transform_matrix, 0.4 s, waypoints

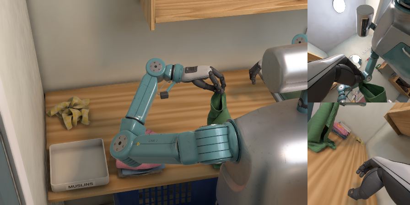R 585 -161 148, 3 9 -100, 34 94 9, 50, tips 15 14 125, 21 80 125, 4 79 125. L 355 112 325, -27 -72 -64, 21 60 -77, 0, tips 12 -47 123, 21 -46 124, 3 -50 126. Base. Camera -731 571 1234, 75 -16 -64, -20 -98 1
right matrix: -0.939 0.342 0.027 0.585 0.343 0.936 0.085 -0.161 0.004 0.090 -0.996 0.148; gripper: 0.050; thumb: 0.015 0.014 0.125; index: 0.021 0.080 0.125; middle: 0.004 0.079 0.125
left matrix: -0.940 0.214 -0.265 0.355 0.341 0.604 -0.720 0.112 0.006 -0.768 -0.641 0.325; gripper: 0.000; thumb: 0.012 -0.047 0.123; index: 0.021 -0.046 0.124; middle: 0.003 -0.050 0.126
base: 0.000 0.000 0.000

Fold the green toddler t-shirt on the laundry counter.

right matrix: -0.939 0.342 0.027 0.585 0.343 0.936 0.085 -0.161 0.004 0.089 -0.996 0.134; thumb: 0.016 0.014 0.125; middle: 0.004 0.079 0.126
left matrix: -0.940 0.214 -0.266 0.355 0.341 0.601 -0.723 0.112 0.005 -0.770 -0.638 0.324; thumb: 0.019 -0.076 0.107; index: 0.019 -0.026 0.114; middle: 0.005 -0.037 0.119
